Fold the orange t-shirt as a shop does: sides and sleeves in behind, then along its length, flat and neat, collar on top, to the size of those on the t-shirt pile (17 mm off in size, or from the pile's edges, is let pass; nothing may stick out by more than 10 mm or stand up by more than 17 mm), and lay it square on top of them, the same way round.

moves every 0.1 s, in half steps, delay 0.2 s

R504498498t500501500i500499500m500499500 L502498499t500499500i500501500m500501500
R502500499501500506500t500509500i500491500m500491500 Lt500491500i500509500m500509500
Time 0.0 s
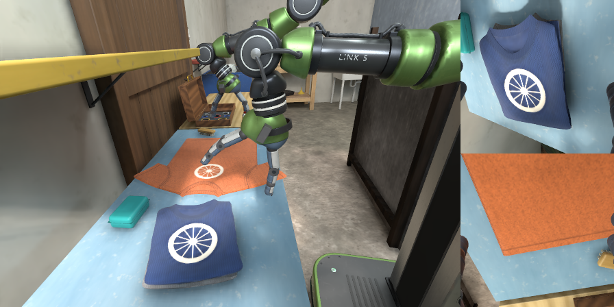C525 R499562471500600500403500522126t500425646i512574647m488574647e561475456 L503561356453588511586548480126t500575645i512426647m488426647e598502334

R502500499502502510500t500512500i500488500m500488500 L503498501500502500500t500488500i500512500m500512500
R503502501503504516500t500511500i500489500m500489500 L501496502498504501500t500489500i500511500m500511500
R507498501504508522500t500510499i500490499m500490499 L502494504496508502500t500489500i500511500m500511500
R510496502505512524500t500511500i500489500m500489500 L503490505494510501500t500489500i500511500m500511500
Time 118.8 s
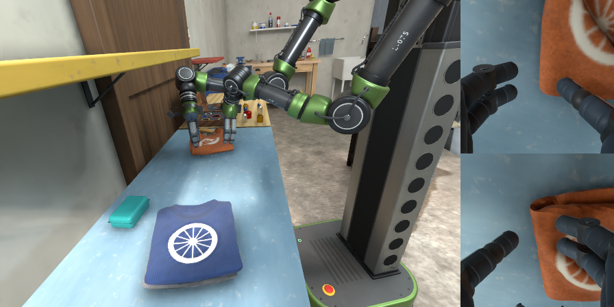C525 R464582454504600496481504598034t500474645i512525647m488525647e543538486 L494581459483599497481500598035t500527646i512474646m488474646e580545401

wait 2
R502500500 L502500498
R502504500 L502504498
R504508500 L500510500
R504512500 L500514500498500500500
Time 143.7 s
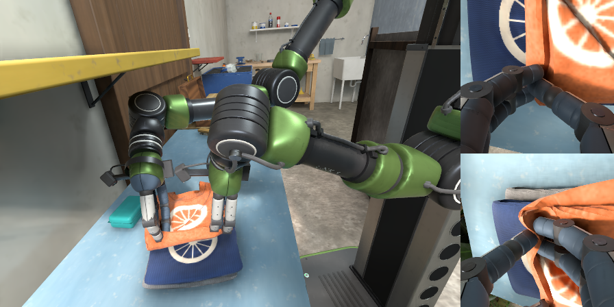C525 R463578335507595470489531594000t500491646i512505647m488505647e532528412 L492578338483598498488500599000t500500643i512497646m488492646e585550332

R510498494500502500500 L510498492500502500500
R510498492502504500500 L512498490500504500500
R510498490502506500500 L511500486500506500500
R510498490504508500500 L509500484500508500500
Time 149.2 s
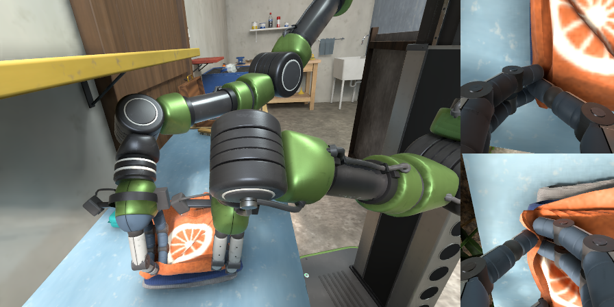C525 R465580319504599488496512599000t500492646i512505647m488505647e529517397 L494581320482598500496500600000t500500643i512497646m488492646e584550328

R504500492 L504498490
R504498492 L502500490
R502498494 L502500492
R502498494
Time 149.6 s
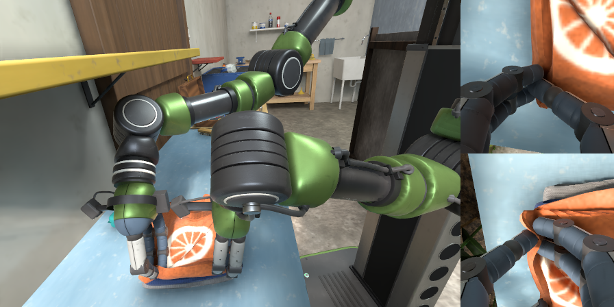C525 R465581317504599488496512599000t500492646i512505647m488505647e529516396 L494581318482598500496500600000t500500643i512497646m488492646e584549328

L502498498
hold
L502498500
hold
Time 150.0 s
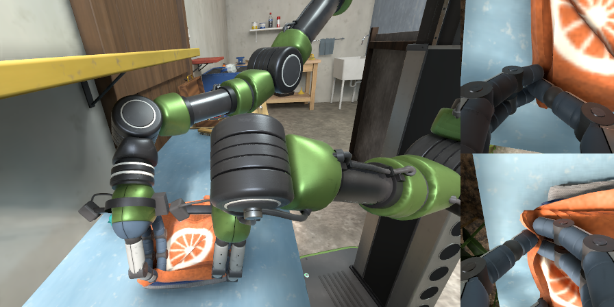C525 R465580316504599488496512599000t500492646i512505647m488505647e528515395 L494581317482598500496500600000t500500643i512497646m488492646e583549327

hold
Rt500521488i500484491m500484491 Lt500485491i500512493m500514493
Rt500507494i500497496m500497496 Lt500501498i500499498m500502497
Rt500491499i500512499m500512499 L502498500t500518502i500485501m500489500
Rt500484500i500517500m500517500 Lt500524502m500486500
Rt500483501i500519501m500519501 Lt500524502i500485501m500483501
R502498502t500490501 Lt500513501i500489501m500490501
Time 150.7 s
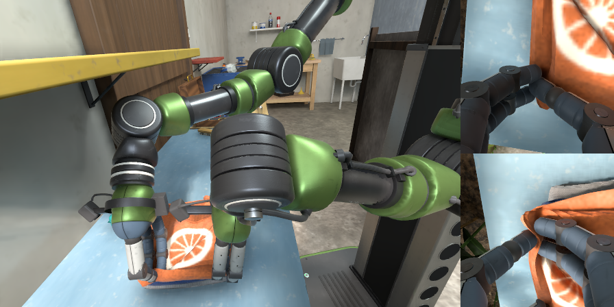C525 R465580316504599488496512599004t500488644i512510645m488509645e529515395 L495581316482598499496500600002t500508644i512490646m488488645e583549327

Ri500509501m500509501 Lt500506500
Rt500500501i500506501 Lt500503501i500496500m500499500
Rt500501500
R504498502i500503501 L502498500
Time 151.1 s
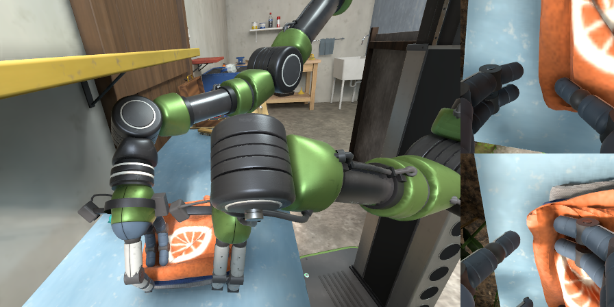C525 R465580316504599488496512599033t500475645i512525646m488525646e528515395 L495581316482598499496500600032t500526645i512477647m488476647e583549327

R504498500i500502501 L502498498
R504498498i500501501m500501500 L502498496t500499500
R502496498m500500501 L502498496
R502496498i500500501m500499500 L502498496
R504496498i500499500m500498500 L502498496t500499500
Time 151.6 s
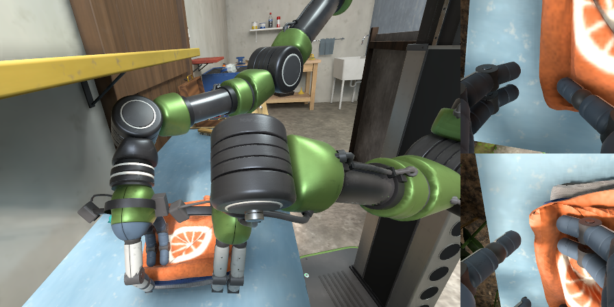C525 R465580315504599488496512599033t500476645i512526647m488526647e528514395 L495581315482598499496500600033t500527646i512476646m488476646e583549327

R504496496 L502498496t500499500
Ri500498500m500497500 L502496496
R502496498i500498500 Lt500499500
Ri500497500 L502498498
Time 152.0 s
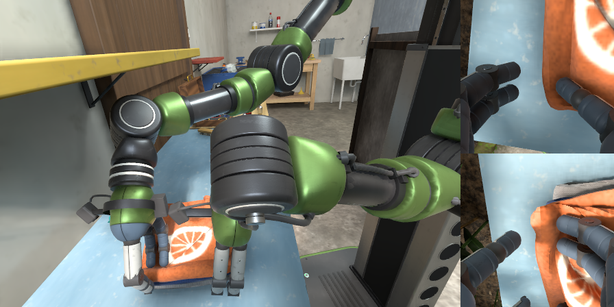C525 R466580314504599488496512599032t500476645i512526647m488525647e528514394 L495581314482598499496500600032t500526646i512476646m488476646e583549327

R502496500
L502498500
R502496502496500500500 L502496500498500500500
R502492504492500498500
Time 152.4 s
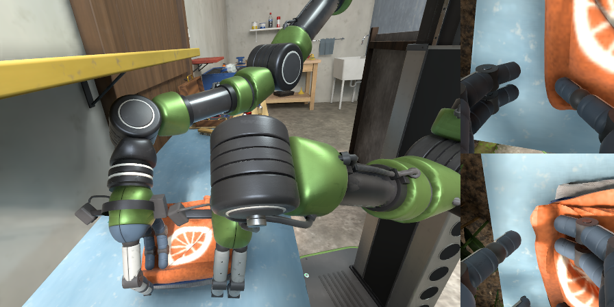C525 R466580314504599488496512599030t500476645i512523647m488523647e528513394 L495580314482598499496500600032t500525646i512476646m488476646e583549327

R502490506486500499500 L502496502
R502484508482498499500 L502494502
R502482510478498499500 L502492502
R501476512476500499500 L502492502
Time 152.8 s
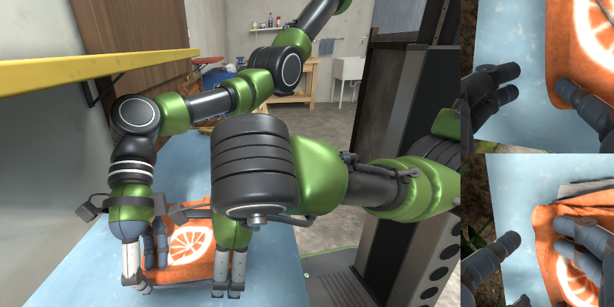C525 R466579314504598483496518598029t500476645i512523647m488523647e529517397 L495580313483598499496501600032t500525646i512476646m488476646e583549327

R501476516478500499500 L500490502500500502500
R499474522482498499500 L500490502
R497476528486498499500 L502488500500498502500
R496482536490498500500 L502486500500498502500
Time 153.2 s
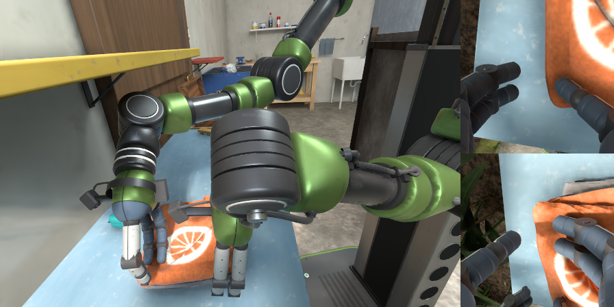C525 R465575315505595470496531595029t500476645i512523647m488523647e531522402 L495579313482598499496500600032t500525646i512476646m488476646e583549326

R494488540 L502486500500498502500
R494496546498498500500 L502484502500498502500
R492498546 L502484502500498502500
R492502546 L502482502498498502500
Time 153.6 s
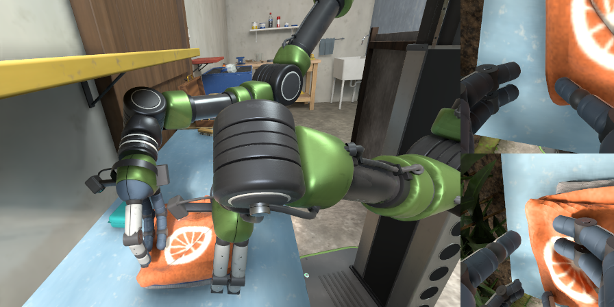C525 R464572321505593465495536593029t500476645i512523647m488523647e532526407 L495577313481598499495500600032t500525646i512476646m488476646e583549326

R492502546500498500500 L502482504498498502500
R492502544 L502482504500498504500
R492502546500498500500 L502484506
R492502546500498500500 L502484506500498502500
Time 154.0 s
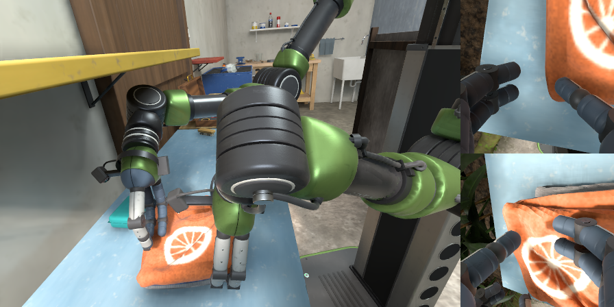C525 R463573329506593464494536593029t500476645i512523647m488523647e532528411 L495574313480598498494501600032t500525646i512476646m488476646e583549326

R492500546500498500500 L502484508500498502500
R492500546500498500500 L504484510
R492498544500498500500 L504486512500498502500
R492498546 L504486512498498502500
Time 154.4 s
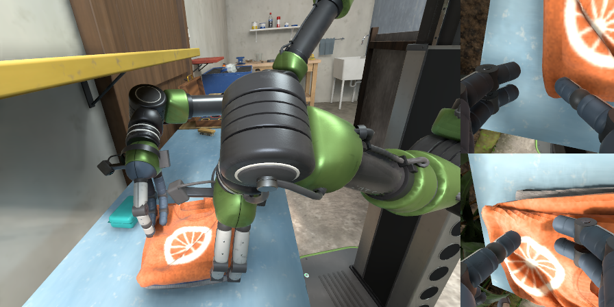C525 R461573337506593464493536593029t500476645i512523647m488523647e532530415 L495571314478598498493500600032t500525646i512476646m488476646e583549327

R492498544500498500500 L504488512498498502500
R492496546 L504488512500498504500
R494496544500498500500 L505488514
R494496546 L505488514500498502500
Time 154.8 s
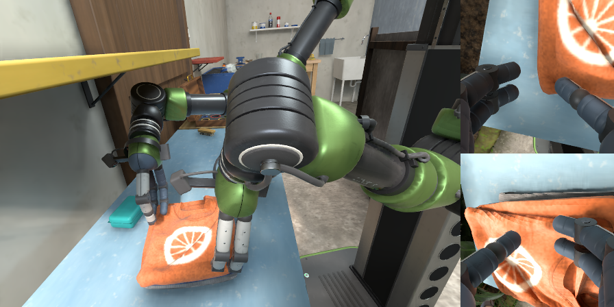C525 R459573345507593465492536593029t500476645i512523647m488523647e532531419 L495569316477597497492501600032t500525646i512476646m488476646e584550327

R494498546500498500500 L505488514498498502500
R494498546500496500500 L505490514
R494498546 L505492514500498504500
R494498544 L505492514
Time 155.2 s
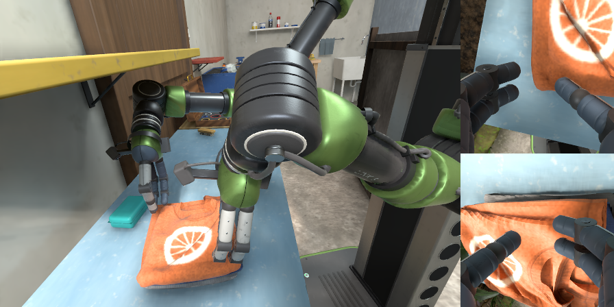C525 R458573352507593464491536593029t500476645i512523647m488523647e532532422 L496567318476597497490501600032t500525646i512476646m488476646e585550328

R494498542 L504492512
R496498540500498500500 L504492512500498502500
R496498536 L504494510
R497500532 L504494510
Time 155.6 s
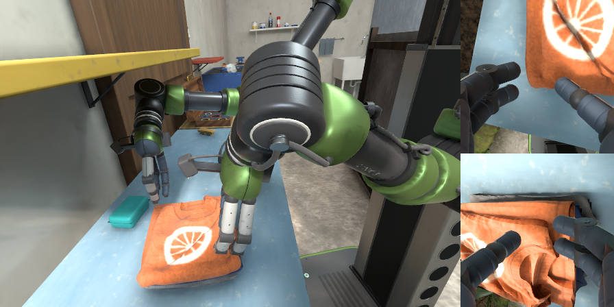C525 R456573360507593465490536593029t500476645i512523647m488523647e532533425 L496566320474597497490500599032t500525646i512476646m488476646e587550329

R499500528 L504494508
R499498524 L502494506500498502500
R499498520502498500500 L502496506
R499498514
